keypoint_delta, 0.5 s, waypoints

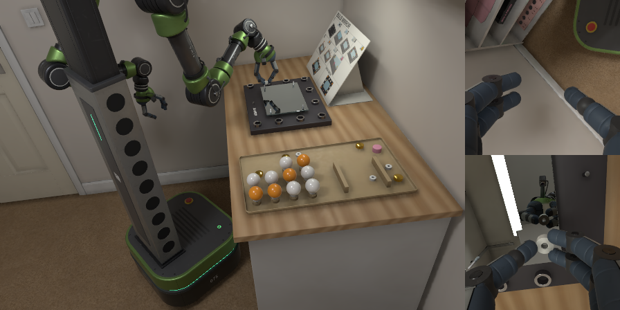R 65 689 1418, 0 100 -1, -100 0 2, 10, tips 0 -14 146, 12 14 146, -12 13 146. L -452 804 1448, 30 92 25, -70 39 -60, 46, tips 0 32 145, 12 -31 147, -12 -30 147. Base. Camera 1594, -7 61 79, 99 12 0

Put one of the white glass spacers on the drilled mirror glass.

R488511538491500504511500500t500503498i500498499m500497500 L500500500497502497503498503t500501500i500500500m500500500 B500500500
